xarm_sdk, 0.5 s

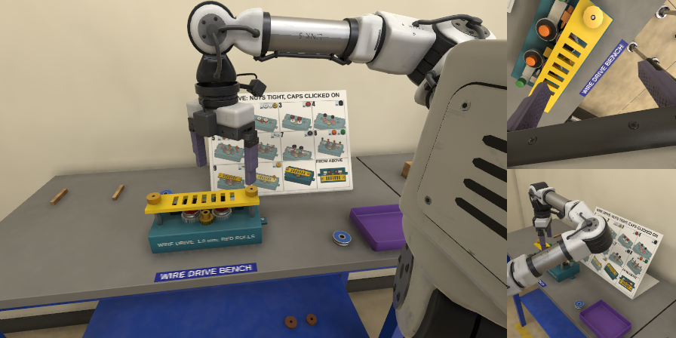R 553 195 197, 1 -1 -100, -67 -74 0, 110. Base. Camera 143 184 412, 88 -9 -47, -11 -99 -1
arm.set_servo_cartesian([552.7, 194.8, 197.2, -179.9, -0.6, -42.0])
arm.set_gripper_position(850)
base.move(0.0, 0.0, 0.0)

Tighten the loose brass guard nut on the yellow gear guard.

finish()
